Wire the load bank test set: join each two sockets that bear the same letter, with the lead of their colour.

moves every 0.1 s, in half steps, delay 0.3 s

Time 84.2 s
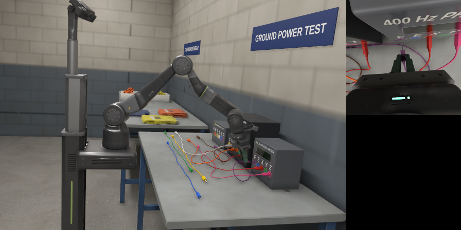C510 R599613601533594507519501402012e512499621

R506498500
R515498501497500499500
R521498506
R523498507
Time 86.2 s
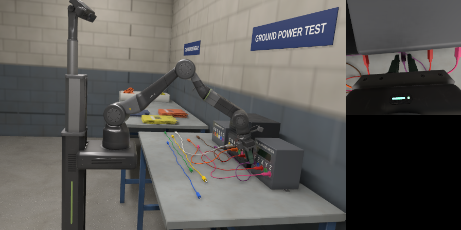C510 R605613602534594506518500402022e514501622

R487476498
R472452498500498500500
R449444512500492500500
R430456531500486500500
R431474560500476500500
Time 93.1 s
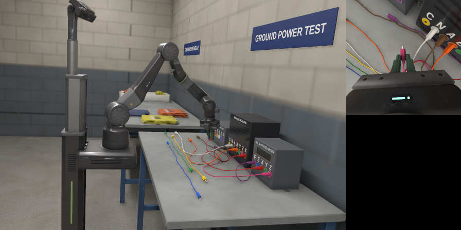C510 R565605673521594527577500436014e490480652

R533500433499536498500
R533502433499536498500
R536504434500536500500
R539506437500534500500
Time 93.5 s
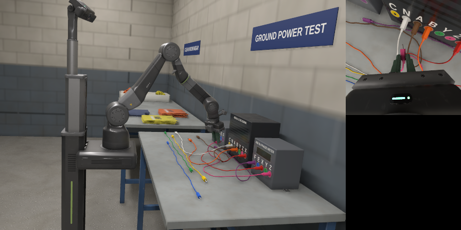C510 R573605656529594519554500416014e493481647

R541510438498534501500
R548518447497530499500
R552524458499522498500
R545526477500512500500
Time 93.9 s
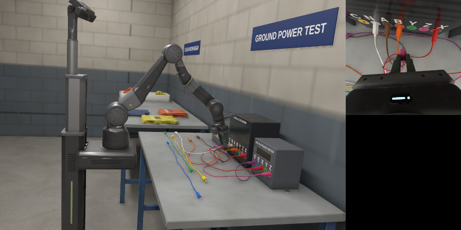C510 R581606644532594512534501406014e498485642

R534524495
R518514503
R503504503499500498500
hold
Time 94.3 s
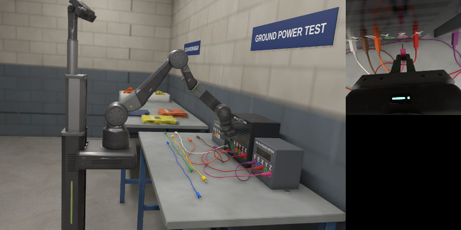C510 R591612637533594507520500402014e506492641

hold
hold
hold
hold
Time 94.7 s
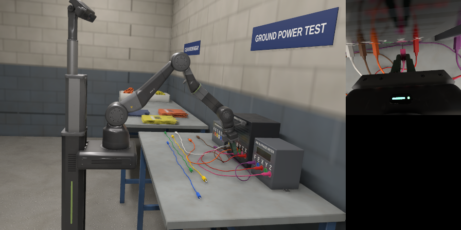C510 R592613637534594507520500402014e507493641

hold
R498498501
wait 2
R505498503
R514498504
R521500506
R525500505
R528498508
R532498507
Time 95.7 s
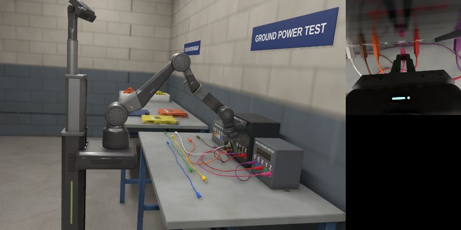C510 R595613638534594507520500402014e508494642

R530496507
hold
hold
R509498503
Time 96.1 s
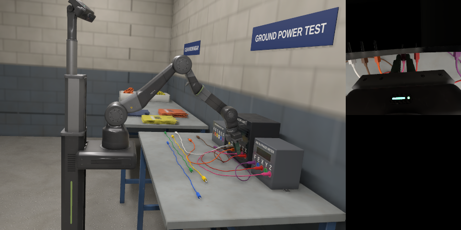C510 R598613638531595506520500402014e510497642

R500498500
R498498501
R496498501501500497510
R498498501501500497509
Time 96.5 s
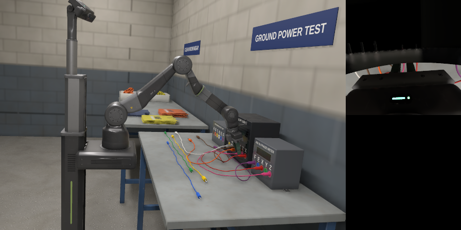C510 R598613638533594506520500402014e510496642

hold
hold
R496498501500500500500
hold
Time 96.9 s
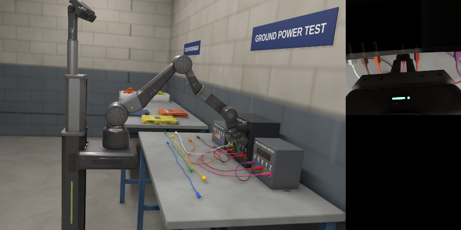C510 R598613638534594507520500402024e509496642

hold
hold
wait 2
R489476497
R476454497500498500500
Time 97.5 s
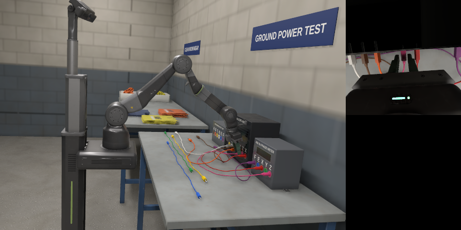C510 R598613639534594507520500402023e509496642

R457448503497486499500
R446458515496474499500
R454472534496468499500
R468488546496466499500
R480498550495464497500
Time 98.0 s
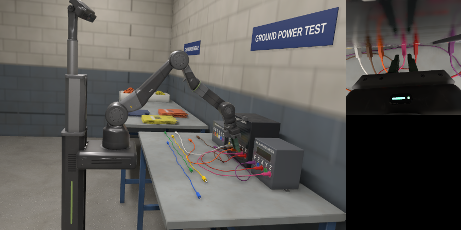C510 R591605639534594508526499404023e501487641

R481500552495464497500
R482498550497464497500
R483498552497464497500
R485500551497464497500
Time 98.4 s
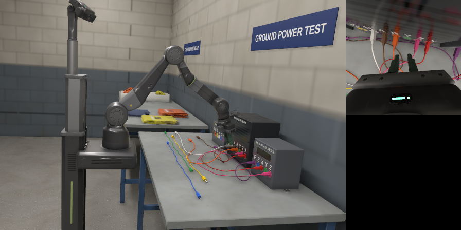C510 R585603649532594513550495414023e497485645

R483500552497464497500
R484500549497464497500
R485500551497464497500
R487502550499464496500
